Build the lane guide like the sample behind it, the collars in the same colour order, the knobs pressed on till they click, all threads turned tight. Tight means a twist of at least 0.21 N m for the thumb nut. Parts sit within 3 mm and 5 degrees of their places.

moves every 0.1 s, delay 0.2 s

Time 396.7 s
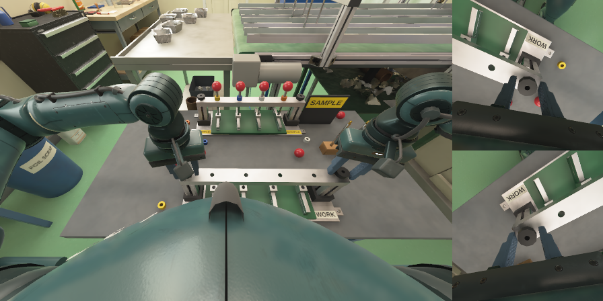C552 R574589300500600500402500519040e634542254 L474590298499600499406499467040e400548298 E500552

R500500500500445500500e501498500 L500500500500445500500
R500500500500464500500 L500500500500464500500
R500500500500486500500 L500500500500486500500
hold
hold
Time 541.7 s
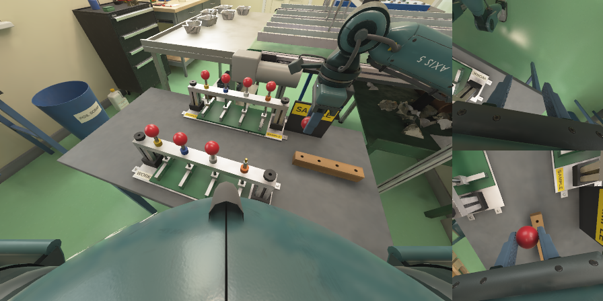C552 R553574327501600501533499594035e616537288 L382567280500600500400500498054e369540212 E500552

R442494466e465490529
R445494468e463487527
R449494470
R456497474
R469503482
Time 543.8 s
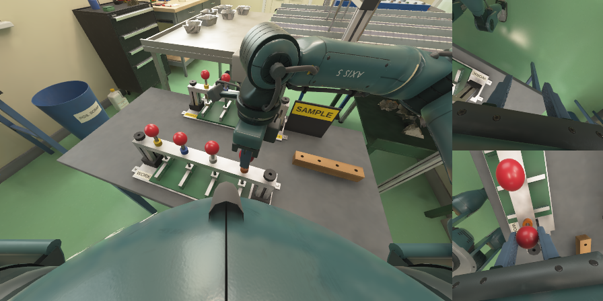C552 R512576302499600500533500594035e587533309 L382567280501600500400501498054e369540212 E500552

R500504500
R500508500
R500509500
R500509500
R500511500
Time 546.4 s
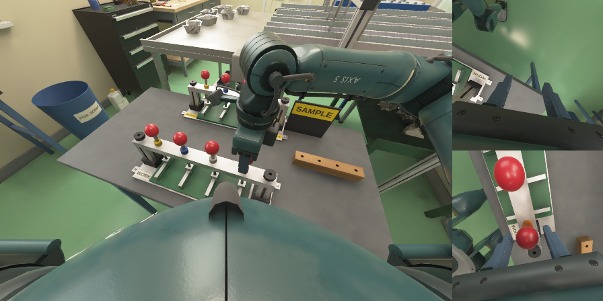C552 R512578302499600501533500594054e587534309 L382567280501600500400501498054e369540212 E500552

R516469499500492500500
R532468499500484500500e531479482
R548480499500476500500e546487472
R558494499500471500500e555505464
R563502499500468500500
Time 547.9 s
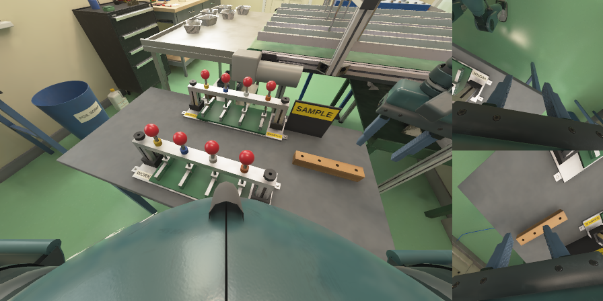C552 R584566302499600500420499560054e634537252 L382567280501600500400501498054e369540212 E500552

hold
hold
hold
R500500500
hold
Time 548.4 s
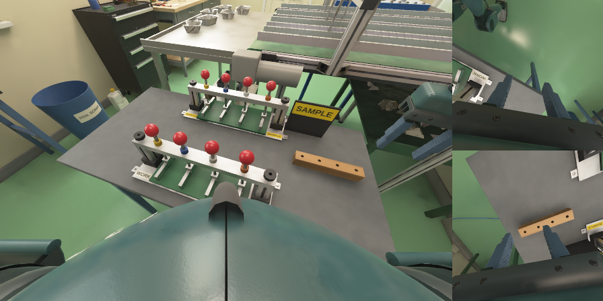C552 R592567302500600501412500547054e635537245 L382567280501600500400501498054e369540212 E500552

hold
hold
hold
hold
hold
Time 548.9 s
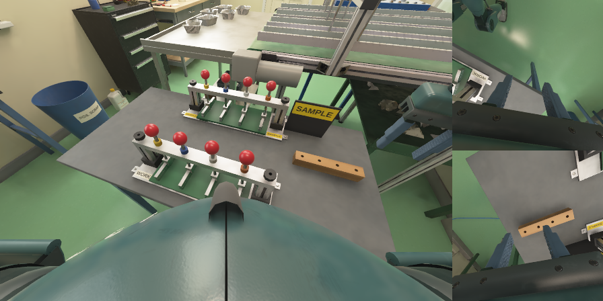C552 R593567302500600501412500547054e635537245 L382567280501600500400501498054e369540212 E500552

hold
hold
hold
hold
hold
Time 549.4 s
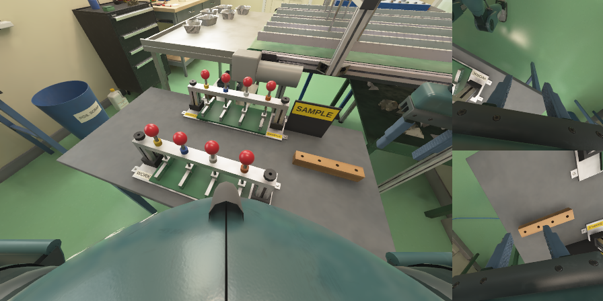C552 R593567302500600501412500547054e635537245 L382567280501600500400501498054e369540212 E500552

done
